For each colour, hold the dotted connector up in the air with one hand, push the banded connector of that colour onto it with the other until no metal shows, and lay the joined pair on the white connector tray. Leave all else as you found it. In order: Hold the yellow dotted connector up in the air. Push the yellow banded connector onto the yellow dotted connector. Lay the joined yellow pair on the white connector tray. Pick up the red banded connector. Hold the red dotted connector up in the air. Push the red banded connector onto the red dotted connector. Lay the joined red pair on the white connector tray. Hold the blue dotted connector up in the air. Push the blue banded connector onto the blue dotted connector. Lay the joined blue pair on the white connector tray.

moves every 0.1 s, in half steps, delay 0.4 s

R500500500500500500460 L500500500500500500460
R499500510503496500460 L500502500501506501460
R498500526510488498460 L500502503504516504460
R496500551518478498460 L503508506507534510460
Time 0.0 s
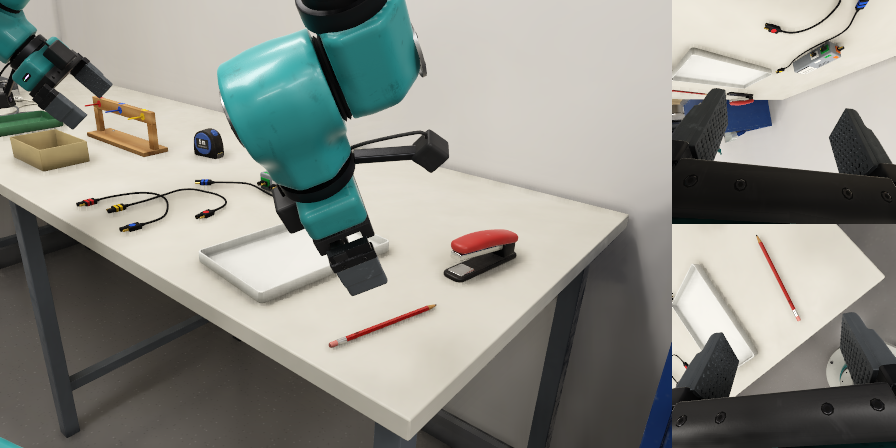C524 R506563378534583545523539411094 L399552483567572516510471595094

R493500578527466498461 L506516508512552514461
R490500605530456495500 L506528511512568517500
R486502621531446493500 L502536513512580519500
R487506626527440492500 L502548513509588522500
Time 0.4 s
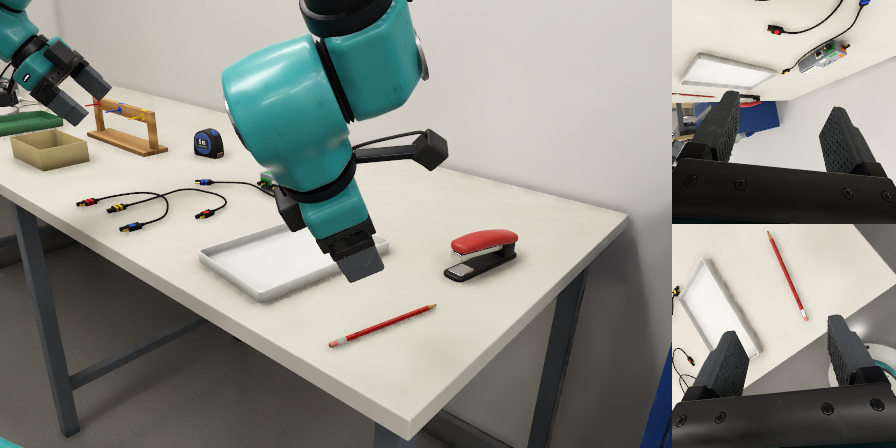C524 R506562382531580551529543414068 L399552483567573511519469593069

R487508626519440491500 L500556511508590524500
R485512628515438489500 L499564513502590524500
R485514622512440490500 L496566510495588526500
R486520621509440487500 L496570510490586526500
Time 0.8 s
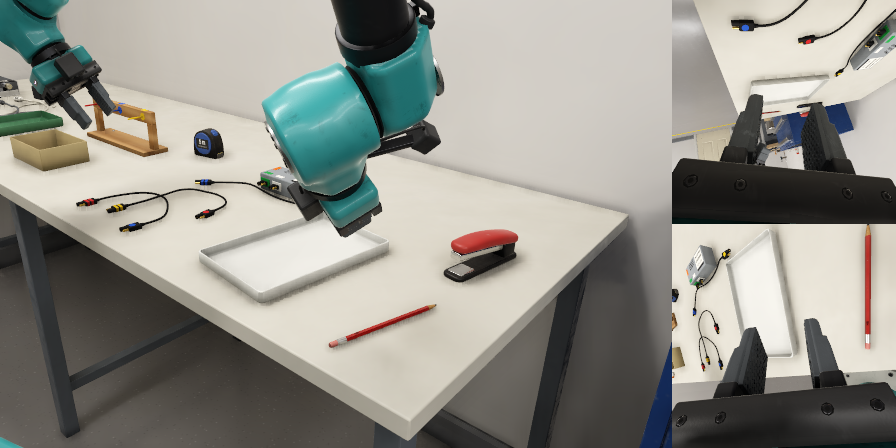C524 R504563405512566574557557440034 L400559486555582484568467566035

R486522618505440483500 L495568509484586526500
R486526618501440482500 L492566509479586529500
R488530617495442479500 L493562507474582531500
R489536615488442475500 L493554507471570531500
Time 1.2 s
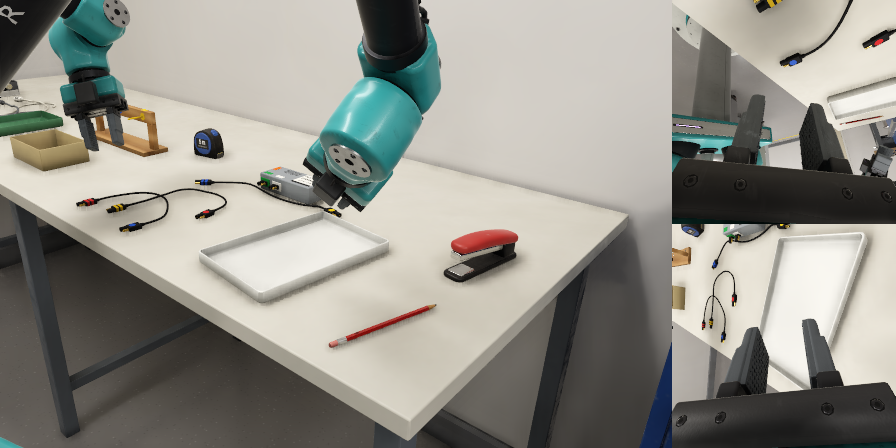C524 R501566433480558579580556479034 L399573488518589457598483506035

R492538612485442469500 L493544505473556527500
R494544609477444463500 L494532503478540521500
R496548605471448454500 L497522500486522515500
R498552596464454448500 L499512501493510507500
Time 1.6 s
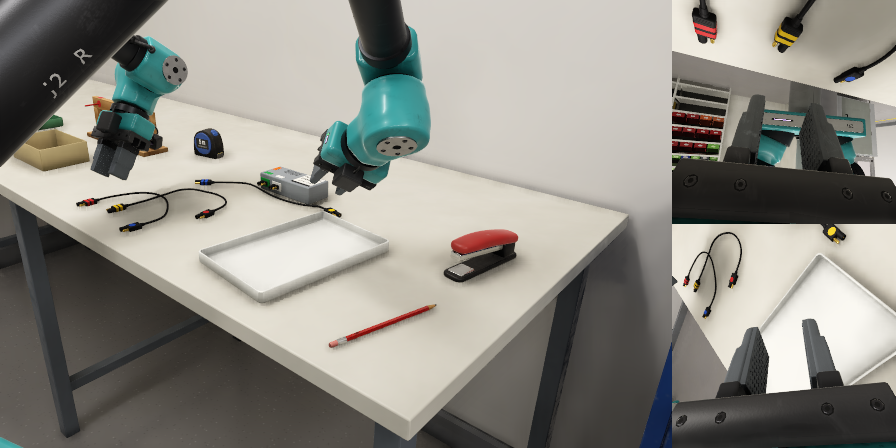C524 R498572458456564563588543518034 L397586490469578446585498448035

R503554585459462441500 L500506500
R507552569461472439500
R506550555465480443500
R507540537476488456500
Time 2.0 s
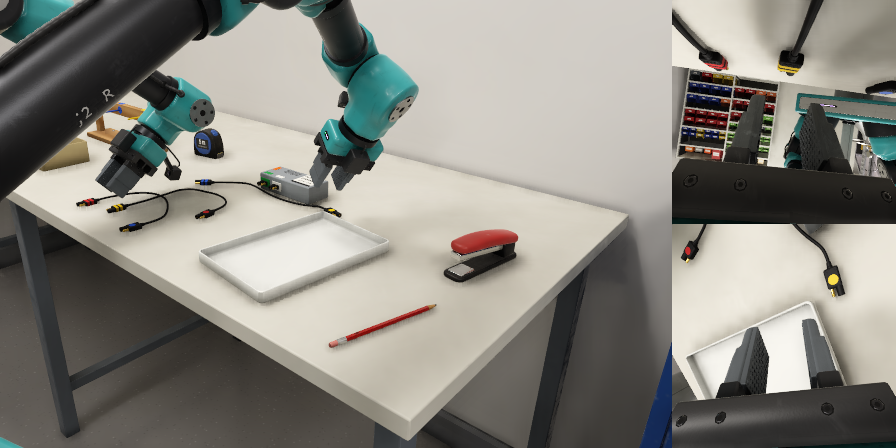C524 R496581482459586529584524548034 L396592491445565447570500428035

R504530522486494471500
R503520511492498482500
hold
hold
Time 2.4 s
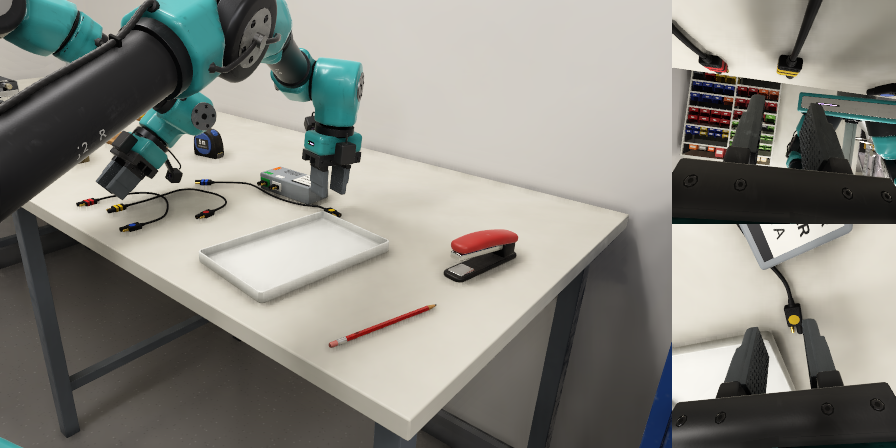C524 R497592495496600497580505560034 L396593491445564447569500428035

hold
R496510502 L499510501
R493520505 L499520504500498500500
R493528505 L499530504
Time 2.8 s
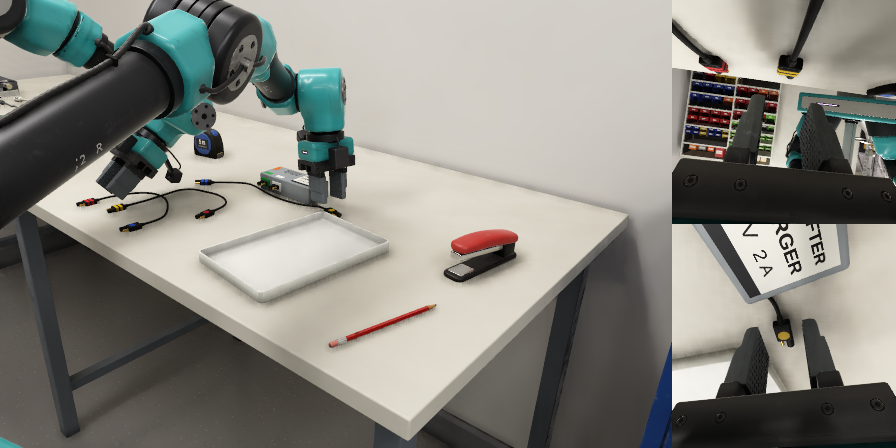C524 R498596498507599492579500561034 L396592491445564447569500428035

R494528503 L499532504
R497522503 L500524503
R499510501 L500514500
R500504500
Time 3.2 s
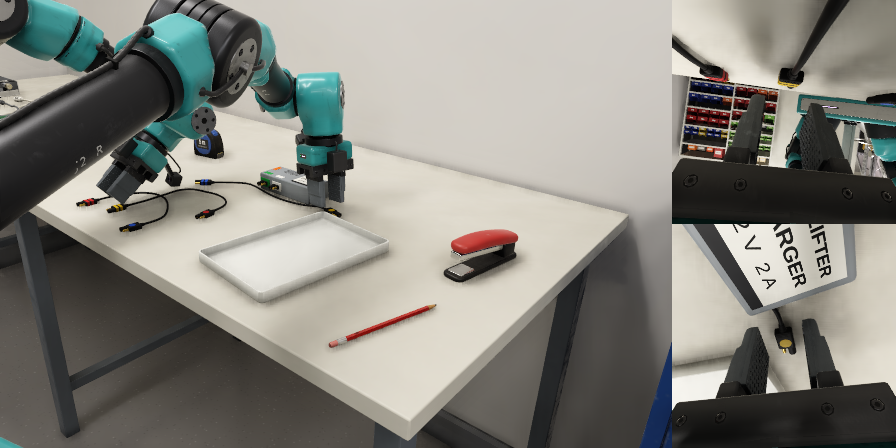C524 R497598498507599492579499561034 L396595492445564447570500428035

R501504499499500501500
L500504500
hold
R500504500500500500466 L500504500500500500466
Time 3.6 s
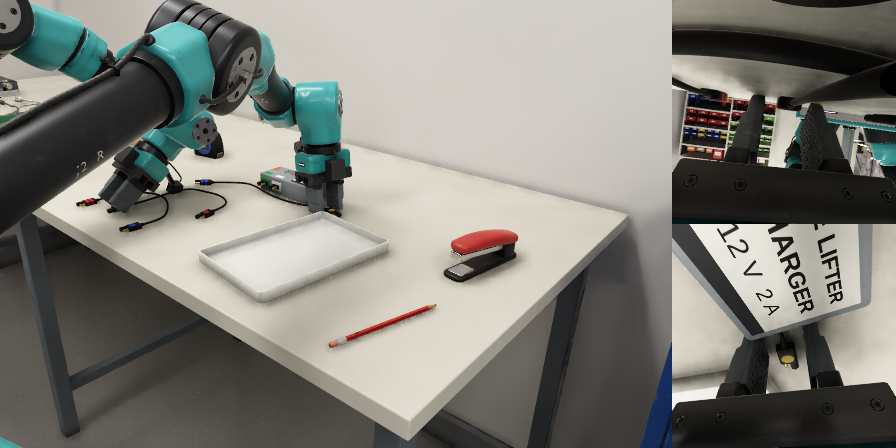C524 R497602499507599492579499561034 L396599492445564447570500428035

L500502500
L500500500
R497502500
hold
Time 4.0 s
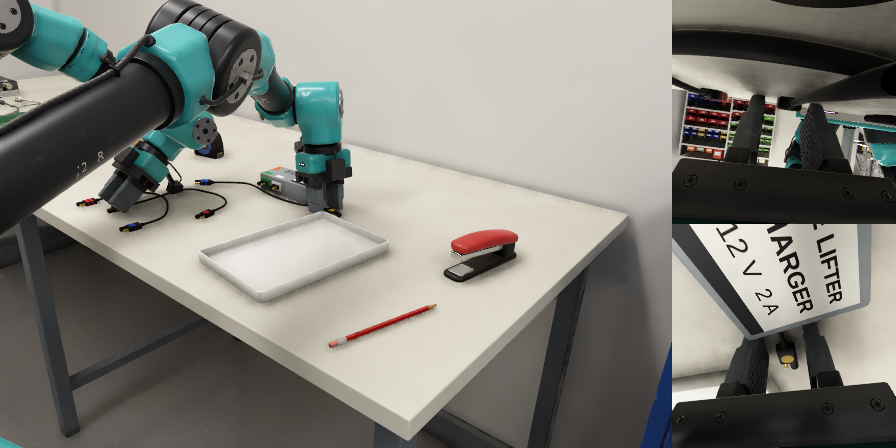C524 R497602499506599492579500561034 L396599492445564447570500428035

hold
hold
R499496499 L500498500
R499488499500494500500 L500496500500498500500
